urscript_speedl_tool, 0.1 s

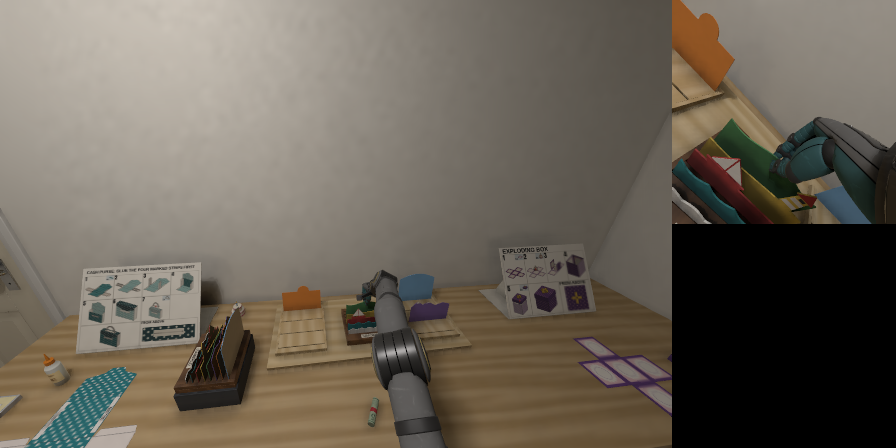R 119 616 693, -3 100 7, -15 -8 99, 0, tips 13 34 104, 18 44 105, 4 43 105. Base. Camera 742, 0 38 92, 100 0 0

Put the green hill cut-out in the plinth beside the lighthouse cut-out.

speedl(in_tool([0.004, 0.002, 0.005, 0.00, 0.00, -0.09]), a=5)
rq_move(255)
set_thumb([0.000, 0.000, 0.000])
set_index([0.000, 0.000, 0.000])
set_middle([0.000, 0.000, 0.000])
set_base([0.000, 0.000, 0.00])
